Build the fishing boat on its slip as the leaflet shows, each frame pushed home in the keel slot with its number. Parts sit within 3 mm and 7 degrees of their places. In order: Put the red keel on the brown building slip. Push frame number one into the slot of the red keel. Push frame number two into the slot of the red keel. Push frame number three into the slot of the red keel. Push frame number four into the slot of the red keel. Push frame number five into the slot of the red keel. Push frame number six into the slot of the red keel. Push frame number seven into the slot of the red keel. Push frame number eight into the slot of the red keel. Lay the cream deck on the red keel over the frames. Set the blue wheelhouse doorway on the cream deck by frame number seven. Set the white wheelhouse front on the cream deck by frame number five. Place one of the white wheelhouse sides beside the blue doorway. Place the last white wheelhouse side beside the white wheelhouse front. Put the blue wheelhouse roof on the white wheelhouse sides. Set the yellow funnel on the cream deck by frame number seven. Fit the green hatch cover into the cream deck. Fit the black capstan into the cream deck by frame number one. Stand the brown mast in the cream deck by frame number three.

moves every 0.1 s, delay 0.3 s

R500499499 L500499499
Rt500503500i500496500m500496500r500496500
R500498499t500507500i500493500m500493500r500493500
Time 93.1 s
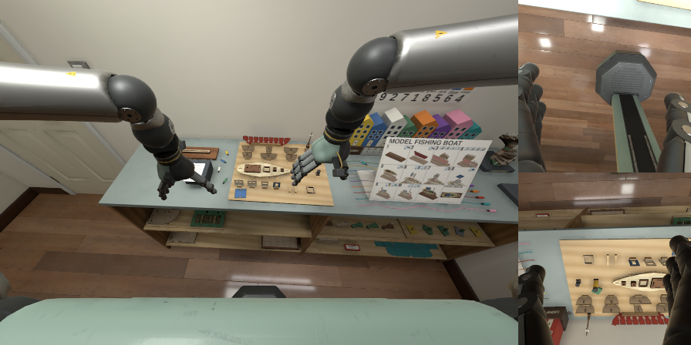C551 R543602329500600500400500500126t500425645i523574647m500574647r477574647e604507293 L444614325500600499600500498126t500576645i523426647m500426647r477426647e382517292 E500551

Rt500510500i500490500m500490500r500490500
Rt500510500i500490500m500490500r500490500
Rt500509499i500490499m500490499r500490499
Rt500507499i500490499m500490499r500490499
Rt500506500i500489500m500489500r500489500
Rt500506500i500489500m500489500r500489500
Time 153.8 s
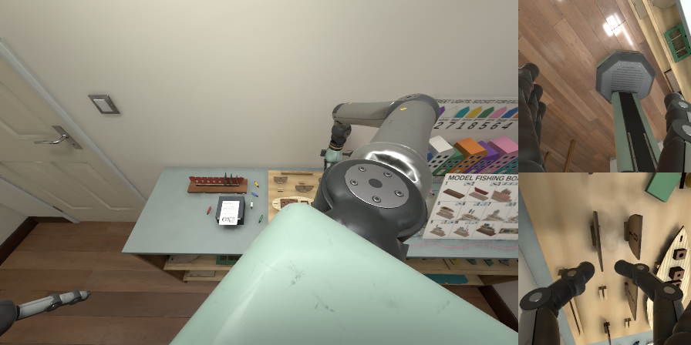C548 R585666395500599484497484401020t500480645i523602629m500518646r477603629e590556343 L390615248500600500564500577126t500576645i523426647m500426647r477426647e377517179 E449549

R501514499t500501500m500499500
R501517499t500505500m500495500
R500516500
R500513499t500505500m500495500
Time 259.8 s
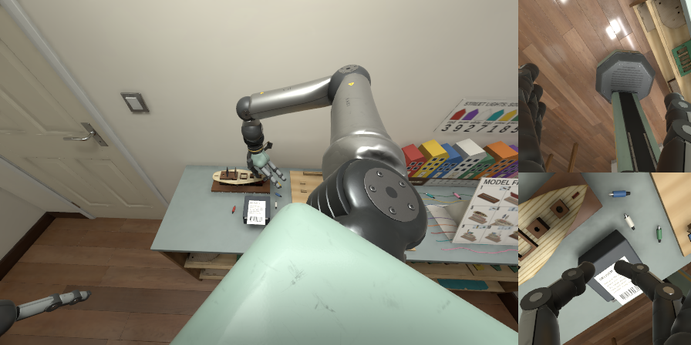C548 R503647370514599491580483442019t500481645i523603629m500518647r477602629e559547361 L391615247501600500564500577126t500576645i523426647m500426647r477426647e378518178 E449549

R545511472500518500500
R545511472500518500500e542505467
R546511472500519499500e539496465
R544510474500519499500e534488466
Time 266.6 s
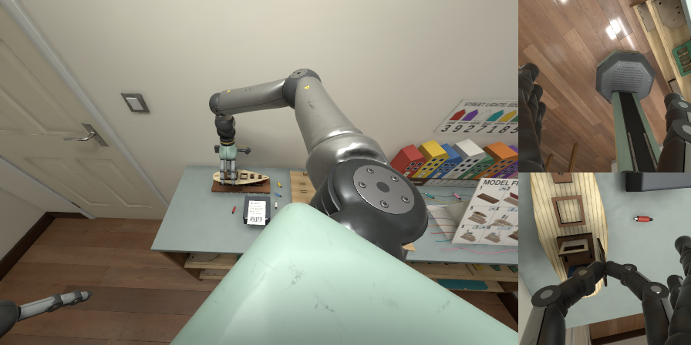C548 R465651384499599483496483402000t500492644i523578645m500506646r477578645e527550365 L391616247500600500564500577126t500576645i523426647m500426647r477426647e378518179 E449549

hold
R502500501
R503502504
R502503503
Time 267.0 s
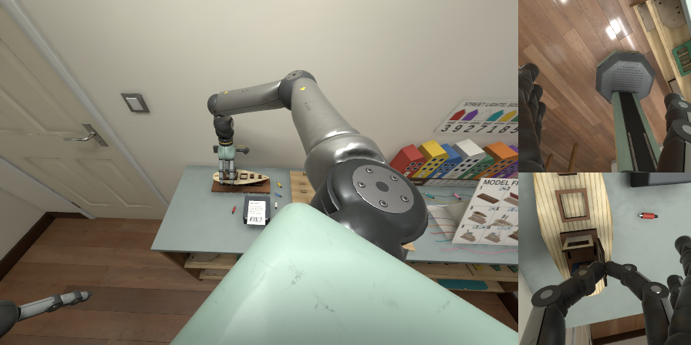C548 R464652385499599484496484401000t500492644i523578645m500506646r477578645e525550365 L391615247500600500564500577126t500576645i523426647m500426647r477426647e378518179 E449549

R500504500
R499504498
R499503498
hold
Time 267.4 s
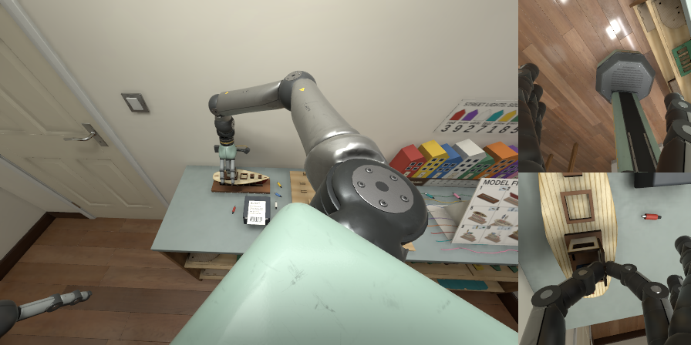C548 R465653386499599484496484401000t500492644i523578645m500506646r477578645e525551365 L391616247500600500564500577126t500576645i523426647m500426647r477426647e378518179 E449549

hold
hold
hold
R501502499
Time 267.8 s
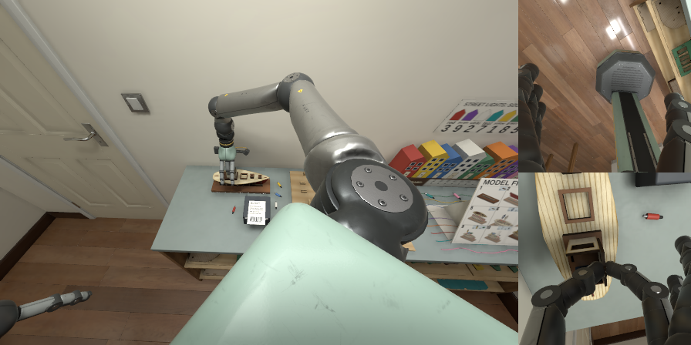C548 R464655386500599484496484401000t500492644i523578645m500506646r477578645e524552365 L391616247500600500564500577126t500576645i523426647m500426647r477426647e378518179 E449549

R501505499t500515493m500475486
Rt500505498m500491496
Rt500499500m500500501
Rm500501500
R501499499
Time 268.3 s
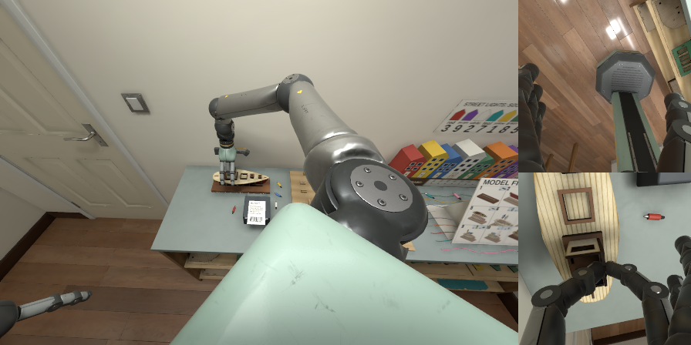C548 R464656386499599484496484401000t500492644i523578645m500506646r477578645e524552365 L391616247500600500564500577126t500576645i523426647m500426647r477426647e378518179 E449549

Rt500499500m500500499
Rt500497500m500502499
Rt500494500i500508496m500506499r500508496
Rt500493500i500514493r500514492
Rt500496500i500514492m500504500r500514492
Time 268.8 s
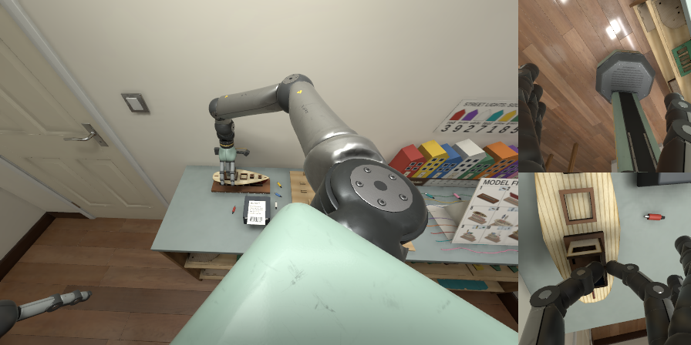C548 R464656386499599484496484401001t500490644i523578645m500509647r477578645e524552365 L391616247500600500564500577126t500576645i523426647m500426647r477426647e378518179 E449549

Rt500498501i500515490m500502501r500513491
Ri500512491r500511492
Ri500509493r500509493
Ri500505496
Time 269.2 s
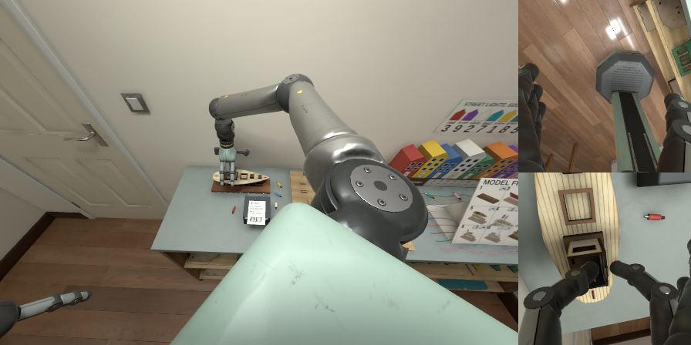C548 R464656386499599484496484401012t500484644i523589639m500514646r477589639e524552365 L391616247500600500564500577126t500576645i523426647m500426647r477426647e378518179 E449549

R501495498r500504497
R501489498
R500483499
R501479499t500499500m500501500
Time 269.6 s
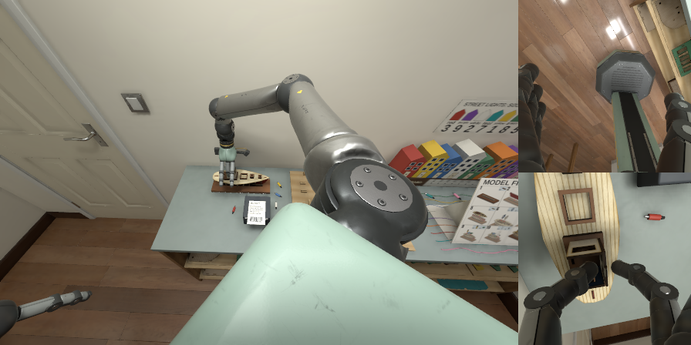C548 R464656386499599484496484401013t500484645i523601630m500515647r477600631e524552365 L391616247500600500564500577126t500576645i523426647m500426647r477426647e378518179 E449549

R508481494t500497500m500503500
R515486490
R525493485
R531498481
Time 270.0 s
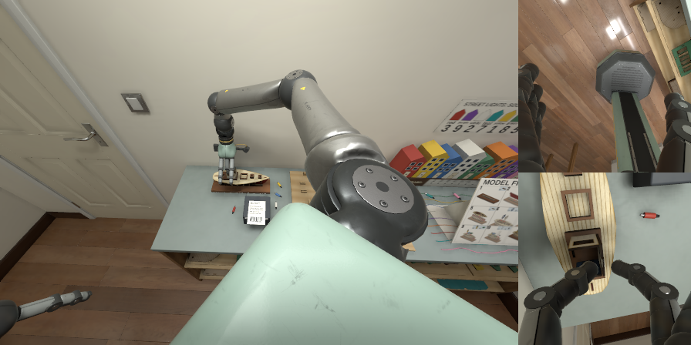C548 R465650386499599484496484401013t500483645i523602629m500515647r477603629e526550365 L391616247500600500564500577126t500576645i523426647m500426647r477426647e378518179 E449549

R538503477e540501498
R541506474e541501495
R544509472
R544510472
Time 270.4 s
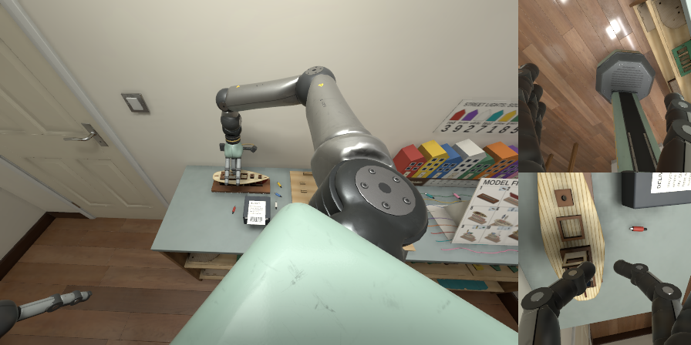C548 R472646382499599484496484401018t500481645i523602629m500517647r477603629e539548365 L391616247501600500564500577126t500576645i523426647m500426647r477426647e378518179 E449549

R545511471499501500500
R545511471
R545512471
R545512471
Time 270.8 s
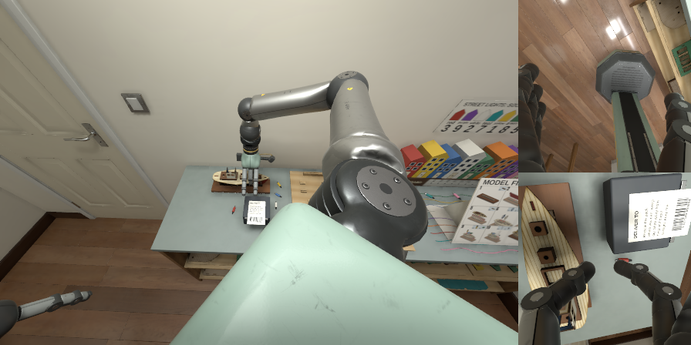C548 R490649371499599485496485401019t500481645i523602629m500518647r477603629e559550361 L391616247501600500564500577126t500576645i523426647m500426647r477426647e378518179 E449549

R544511471
R545511471
R544510471e537505469
R544510471e535505467
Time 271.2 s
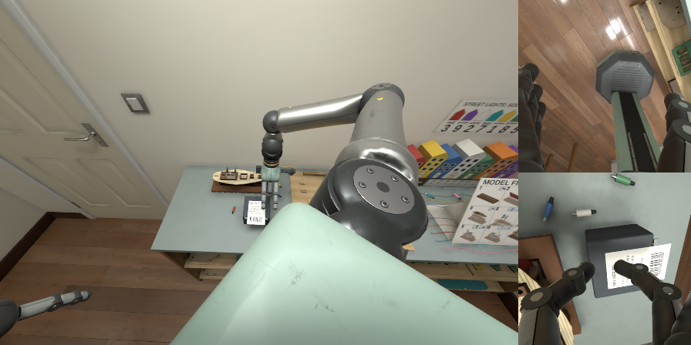C548 R509655359499599484495484401019t500481645i523602629m500518647r477603629e578554352 L390616248501600500564500577126t500576645i523426647m500426647r477426647e377518179 E449549

R542509473e532499467
R539508475
R534506478
R528505481500501500500
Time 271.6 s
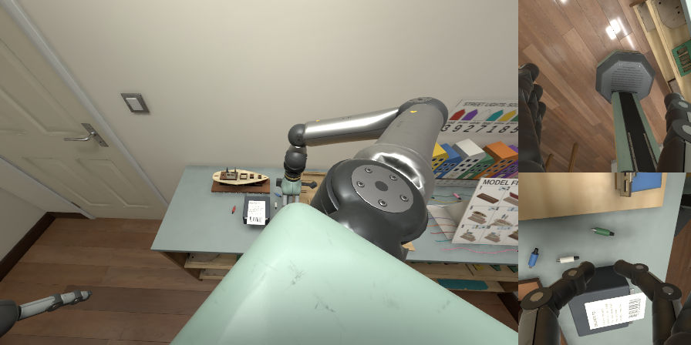C548 R531660345499599484495484401019t500481645i523602629m500518647r477603629e595556338 L390616248501600500564500577126t500576645i523426647m500426647r477426647e377518179 E449549

R521504486
R513502491
R506500495
Re500503498
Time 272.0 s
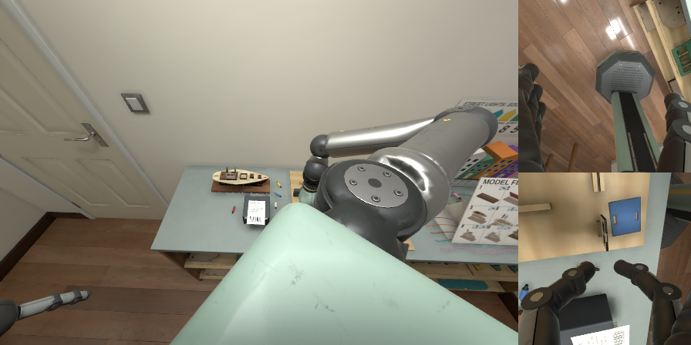C548 R546663336499599484495484401019t500481645i523602629m500518647r477603629e606554325 L390615248500600500564500577126t500576645i523426647m500426647r477426647e377518179 E449549

hold
hold
R500508498
R500516498500500499500
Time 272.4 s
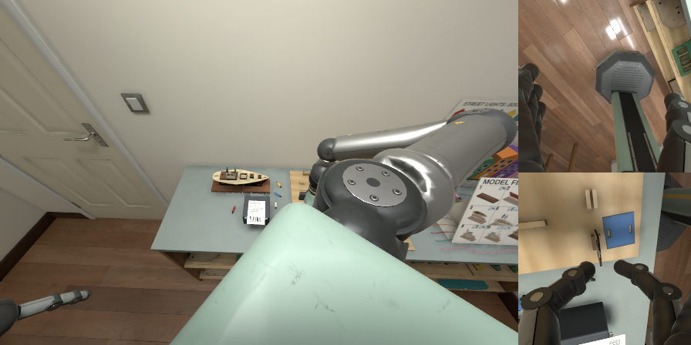C548 R550664334499599484495484402019t500481645i523602629m500518647r477603629e608553321 L390615248500600500564500577126t500576645i523426647m500426647r477426647e377518179 E449549

R501518499
R501517500t500502500m500498500
R501514499t500506500m500495500e492498512
R500510498m500495500e494496511
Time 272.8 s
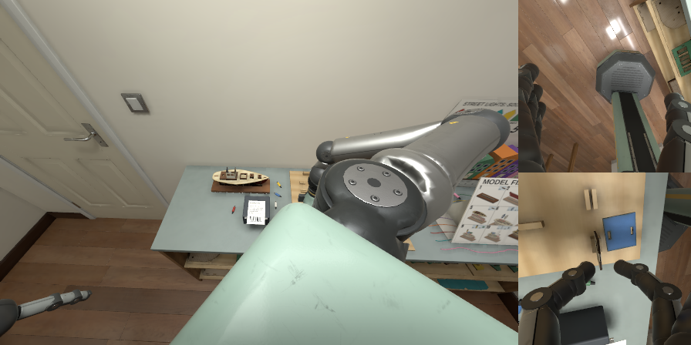C548 R550668334499599483494483402019t500481645i523602629m500518647r477603629e606554324 L390615248500600500564500577126t500576645i523426647m500426647r477426647e377518179 E449549

R500505499t500506500m500494500e496499506
Rt500506500m500494500e499499503
Rt500505500m500494500
Rt500506500m500494500
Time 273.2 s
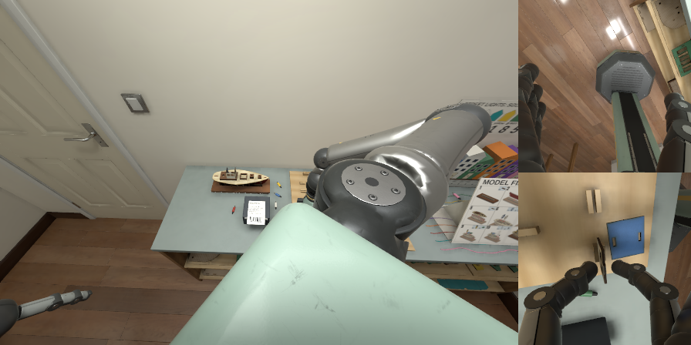C548 R550675333500599483494483402012t500484645i523602629m500514647r477603629e603554329 L390616248500600500564500577126t500576645i523426647m500426647r477426647e377518179 E449549

Rt500504500m500497500
Rt500508496i500498501m500487493r500498501
Rt500516491i500496504m500474484r500495504
Rt500521487i500494505m500467477r500494505
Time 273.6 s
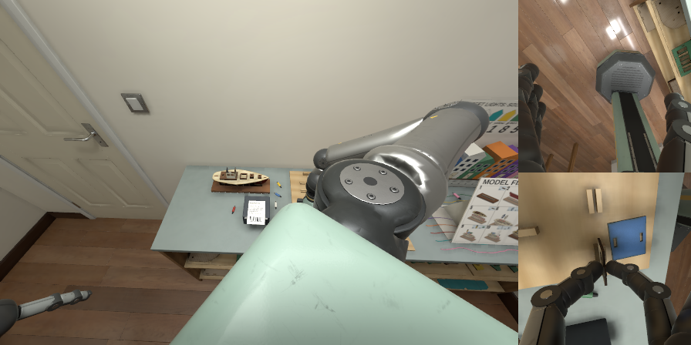C548 R550675334500599483494483402001t500489645i523602629m500509647r477603629e603553329 L390616248500600500564500577126t500576645i523426647m500426647r477426647e377518179 E449549

R500498498i500494505m500469479r500494505
R500495498i500494505m500468479r500494505
R501490499t500520489i500494505r500494505
R501484499i500493505r500493505
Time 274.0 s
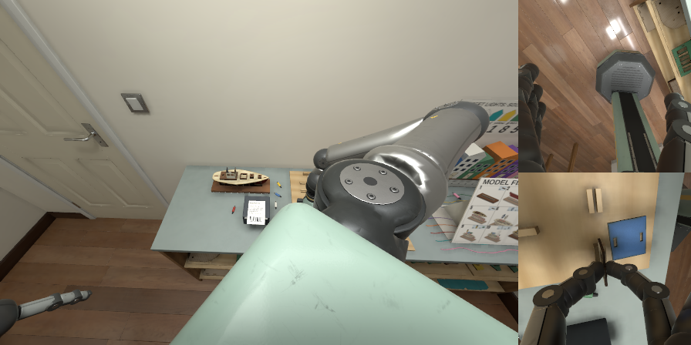C548 R550675334500599483494483402000t500492644i523599632m500507646r477599632e603553329 L390616248500600500564500577126t500576645i523426647m500426647r477426647e377518179 E449549

R499480500
R493479506
R487479515i500497502r500496502
R479480524e489506515
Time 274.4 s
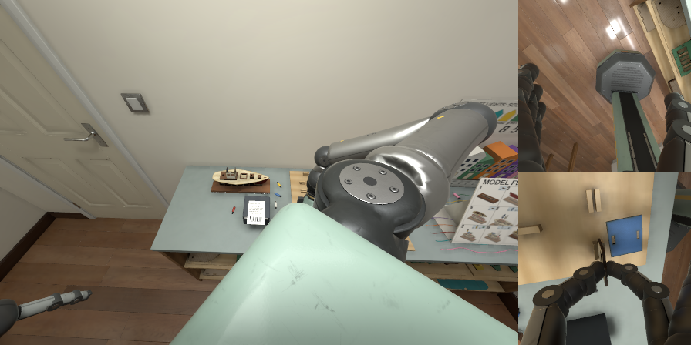C548 R550671334500599484494484402000t500493644i523592638m500507646r477592638e604552327 L390616248500600500564500577126t500576645i523426647m500426647r477426647e377518179 E449549

R474482530r500496502
R470483534r500496502
R469484536500499500500r500495502
R466484538
